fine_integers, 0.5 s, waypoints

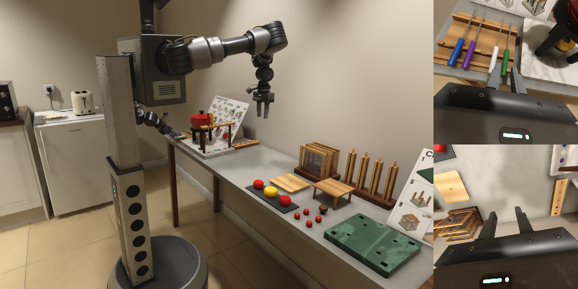R 563 -184 272, 0 -1 -100, -3 100 -1, 40. L 327 393 57, 79 -2 -62, -3 -100 0, 21. Base. Camera -373 -1180 587, 52 79 -33, 84 -55 0
56326,-18396,27171,-439,31379,-108,3984,32673,39294,5743,28138,-385,13706,2083,0,0,0

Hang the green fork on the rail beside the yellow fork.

56347,-18388,27163,-440,31378,-110,3984,36620,39251,3044,28048,-332,13735,2083,17,1,-3
